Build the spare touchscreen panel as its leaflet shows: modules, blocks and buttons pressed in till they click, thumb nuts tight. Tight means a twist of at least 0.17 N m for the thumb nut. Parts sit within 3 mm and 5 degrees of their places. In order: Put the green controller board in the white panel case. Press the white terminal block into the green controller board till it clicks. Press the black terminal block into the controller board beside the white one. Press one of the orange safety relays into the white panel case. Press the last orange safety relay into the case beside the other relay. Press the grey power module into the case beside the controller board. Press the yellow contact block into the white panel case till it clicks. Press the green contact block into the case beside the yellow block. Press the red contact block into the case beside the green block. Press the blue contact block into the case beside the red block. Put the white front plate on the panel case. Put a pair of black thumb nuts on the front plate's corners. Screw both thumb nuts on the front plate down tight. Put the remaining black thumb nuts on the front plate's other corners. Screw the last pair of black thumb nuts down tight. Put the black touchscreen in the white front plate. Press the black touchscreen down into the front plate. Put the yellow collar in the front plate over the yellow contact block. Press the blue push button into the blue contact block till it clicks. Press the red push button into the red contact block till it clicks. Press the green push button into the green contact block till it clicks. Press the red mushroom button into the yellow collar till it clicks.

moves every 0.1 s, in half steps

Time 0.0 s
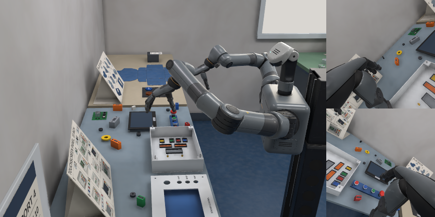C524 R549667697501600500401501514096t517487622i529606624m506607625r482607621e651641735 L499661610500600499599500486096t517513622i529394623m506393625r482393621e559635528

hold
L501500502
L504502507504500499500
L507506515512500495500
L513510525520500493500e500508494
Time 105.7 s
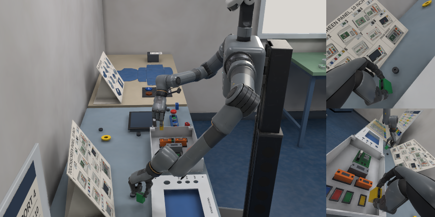C524 R500706657499600500476500403013t517526623i525566625m506544563r486543556e569656741 L478716526500600500598500480014t517474623i525434625m506455563r486458556e567610512

R505584488500496500500t502516496i498484495
R503560500
R500530503i499485495
Rt503515496
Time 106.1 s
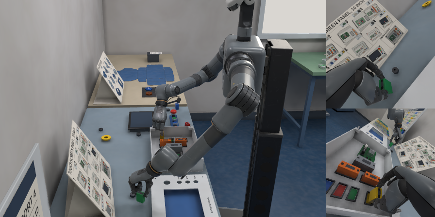C524 R500717656499600500477500403013t516526623i525566625m506544563r486543556e570659738 L478716526500600500598500480014t517474623i525434625m506455563r486458556e567610512

Ri499486496
hold
hold
R500502500503502495500t504514497
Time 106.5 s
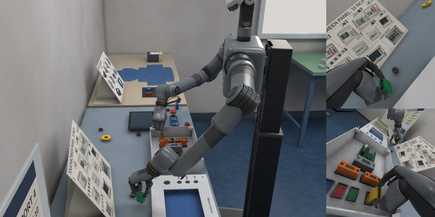C524 R500717656500600500476500403012t516526623i525566625m506544563r486543556e570659738 L478716526500600500598500480014t517474623i525434625m506455563r486458556e567610512

R497506500507502489500t504513497i499486496
R496506498507502489500t503513497i499487496
R496508498505502491500t502513497
R500510500503500495500
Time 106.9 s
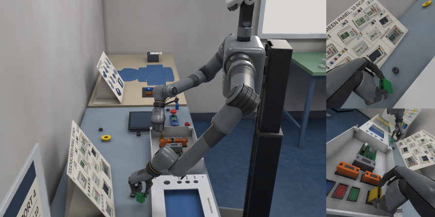C524 R500718656507600505475506403013t516526623i525566625m506544563r486543556e566659736 L478716526500600500598500480014t517474623i525434625m506455563r486458556e567610512

R500510500
R499506498498500501500
R499502498495500507500
R505504503492500512500
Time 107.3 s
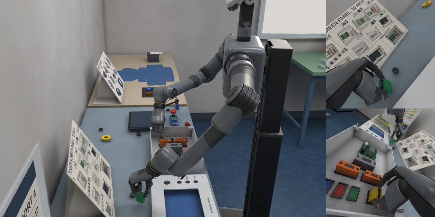C524 R499720656504600503475504403013t516526623i525566625m506544563r486543556e567660735 L478716526500600500598500480014t517474623i525434625m506455563r486458556e567610512

R508504506490500513500
R505502503494500508500
R501500502497500503500
hold
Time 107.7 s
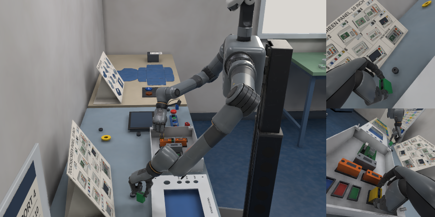C524 R500720657499600498475498403013t516526623i525566625m506544563r486543556e571660737 L478716526500600500598500480014t517474623i525434625m506455563r486458556e567610512

hold
hold
R501504502
R501508502t504521494i498479493m500500501r500500501
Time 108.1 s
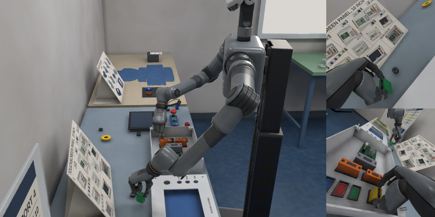C524 R500721657499600498475498403013t516526623i525566625m506544563r486543556e571660737 L478716526500600500598500480014t517474623i525434625m506455563r486458556e567610512

R500512500t505532488i497469486
R500514500t505533487i497468485
R501518502
R501520502t507532488m500500499
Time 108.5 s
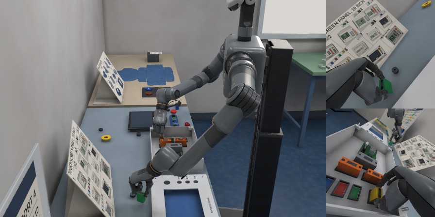C524 R500722656499600498475498403011t515527623i525565625m506544564r486543557e571661737 L478715526500600500598500480014t517474623i525434625m506455563r486458556e567610512

R501520502i497470486r500500499
Rt505531489
R500510500t505530489i498471487
R500500500t505529490i498472488
